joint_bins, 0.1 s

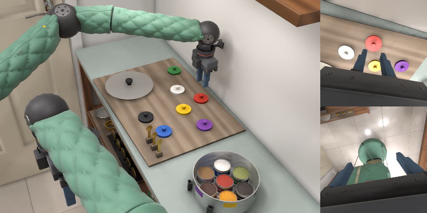R joints 130 45 -87 144 -48 86 -82, 349 -100 261, 0 0 -100, 0 -100 0, 110. L joints 111 31 -118 66 113 -82 28, 987 286 103, -1 0 -100, 0 -100 0, 34. Torso joints 467. Base. Camera 283 -725 975, 35 69 -63, 89 -45 1

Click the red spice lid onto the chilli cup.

128 128 128 128 128 128 128 255 128 128 128 128 128 128 128 78 128 128 128 128
